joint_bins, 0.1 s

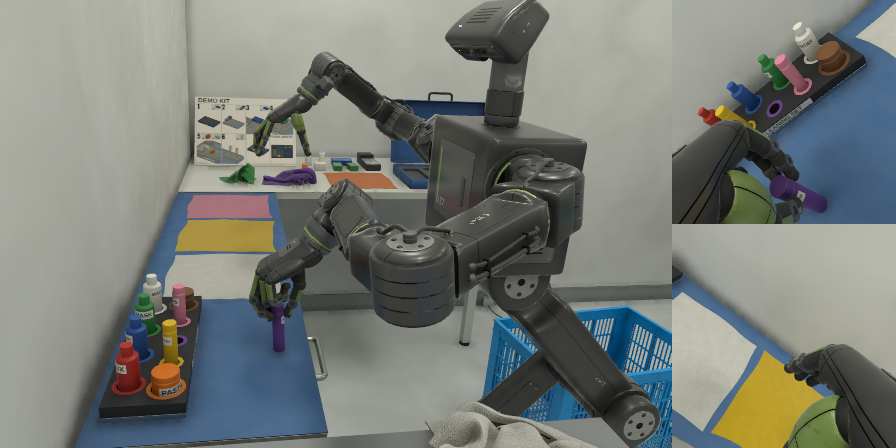R joints 46 89 -14 123 86 -87 33, 383 -379 1059, 0 0 -100, 100 0 0, 96, tips 15 -12 123, 21 106 124, 4 106 125, -13 107 122, -28 104 102. L joints 82 38 -90 128 -136 91 -90, 425 90 877, 1 0 -100, -100 0 -1, 14, tips 15 -33 124, 24 -61 125, 6 -62 125, -10 -40 63, -21 -39 57. Torso joints 353. Base. Camera 491 934 1321, -17 -93 -32, -98 17 5

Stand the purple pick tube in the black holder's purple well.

128 128 128 128 128 128 128 255 128 128 128 128 128 128 128 128 128 128 128 128 128 128 128 128 128 128 128 128 128 128 1 128 128 128 128 128 128 128 128 128 128 128 128 128 128 128 128 128 128 128
